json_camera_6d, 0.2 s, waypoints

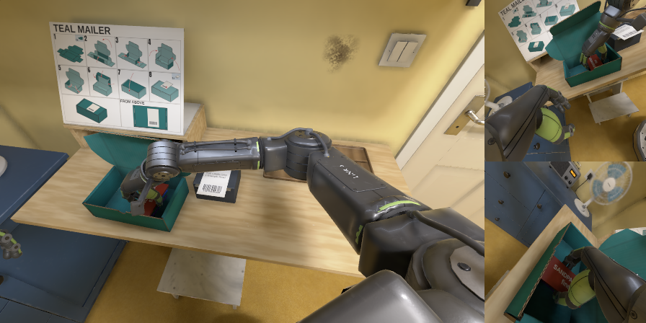R -264 109 611, 1 60 80, -98 -16 13, 51, tips 16 13 124, 23 80 125, 6 79 126, -10 43 56, -22 42 51. L -439 189 397, 18 69 70, 2 71 -70, 30, tips 14 -25 124, 24 -69 126, 6 -69 125, -10 -40 66, -22 -39 59. Base. Head -26 46. Camera 1413, 0 -70 -72
{"right": {"position": [-0.264, 0.109, 0.611], "rotation": [-0.202, 0.786, -0.584, -0.979, -0.156, 0.129], "gripper": 0.051, "thumb": [0.016, 0.013, 0.124], "index": [0.023, 0.080, 0.125], "middle": [0.006, 0.079, 0.126], "ring": [-0.010, 0.043, 0.056], "little": [-0.022, 0.042, 0.051]}, "left": {"position": [-0.439, 0.189, 0.397], "rotation": [0.983, -0.140, -0.114, 0.021, 0.714, -0.700], "gripper": 0.030, "thumb": [0.014, -0.025, 0.124], "index": [0.024, -0.069, 0.126], "middle": [0.006, -0.069, 0.125], "ring": [-0.010, -0.040, 0.066], "little": [-0.022, -0.039, 0.059]}, "base": [0.000, 0.000, 0.000], "head": [-0.449, 0.798]}

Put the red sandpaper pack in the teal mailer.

{"right": {"position": [-0.262, 0.112, 0.613], "rotation": [-0.213, 0.788, -0.578, -0.977, -0.157, 0.146], "gripper": 0.064, "thumb": [0.015, 0.006, 0.124], "index": [0.023, 0.088, 0.125], "middle": [0.006, 0.087, 0.126], "ring": [-0.010, 0.042, 0.058], "little": [-0.022, 0.041, 0.053]}, "left": {"position": [-0.439, 0.189, 0.397], "rotation": [0.984, -0.139, -0.113, 0.020, 0.714, -0.700], "gripper": 0.031, "thumb": [0.015, -0.025, 0.124], "index": [0.024, -0.069, 0.126], "middle": [0.006, -0.069, 0.125], "ring": [-0.010, -0.040, 0.065], "little": [-0.021, -0.039, 0.057]}, "base": [0.000, -0.001, 0.001], "head": [-0.447, 0.798]}
